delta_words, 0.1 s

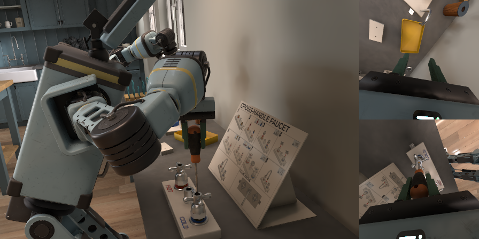R 18 308 788, -1 100 -1, -100 -1 6, 33. L -11 255 1501, 27 95 14, 77 -30 57, 50. Base. Camera 570, -2 29 96, 100 7 0

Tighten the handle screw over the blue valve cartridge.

R up 4 ccw 5 close 33 L right 0
